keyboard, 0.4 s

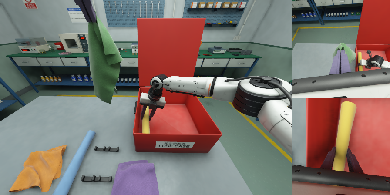R -2 452 411, -24 97 6, 97 24 -1, 38. L -158 -26 358, -12 73 67, 99 1 17, 2. Base. Head 0 36. Camera 1316, 0 59 81, 100 0 0

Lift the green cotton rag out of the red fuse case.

R> f3 x10
